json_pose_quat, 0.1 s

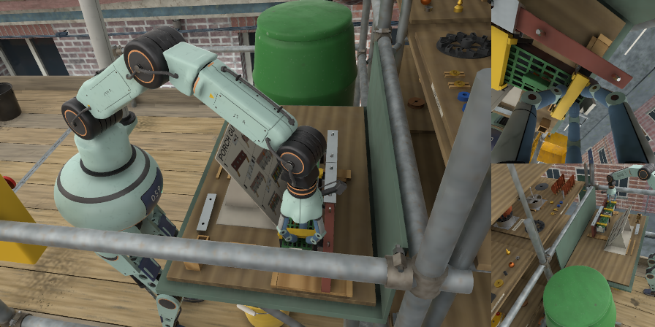R 577 -223 184, 0 3 -100, -3 -100 -3, 25, tips 0 -20 148, 17 12 147, -18 12 147. Base. Camera 620 -771 879, -21 73 -65, 98 18 -11
{"arm": {"position": [0.577, -0.223, 0.184], "rotation": [0.015, -1.000, 0.014, 0.002], "gripper": 0.025, "thumb": [0.000, -0.020, 0.148], "index": [0.017, 0.012, 0.147], "middle": [-0.018, 0.012, 0.147]}, "base": [0.000, 0.000, 0.000]}

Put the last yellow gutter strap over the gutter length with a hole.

{"arm": {"position": [0.577, -0.223, 0.187], "gripper": 0.029, "thumb": [0.000, -0.023, 0.148], "index": [0.020, 0.014, 0.147], "middle": [-0.021, 0.014, 0.147]}}
